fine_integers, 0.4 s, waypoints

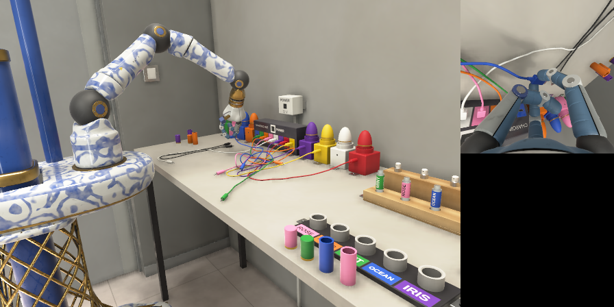R 600 119 72, 3 41 -91, 4 91 41, 20, tips 0 28 102, 13 1 144, -13 0 144. Base. Camera -63 -1060 360, 47 85 -26, 86 -50 -7
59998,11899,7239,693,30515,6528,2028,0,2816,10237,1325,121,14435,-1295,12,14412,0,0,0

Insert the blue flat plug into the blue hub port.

62344,12973,6883,7440,28377,6477,535,0,2807,10244,-564,-55,13502,553,-121,13487,9,-2,-1
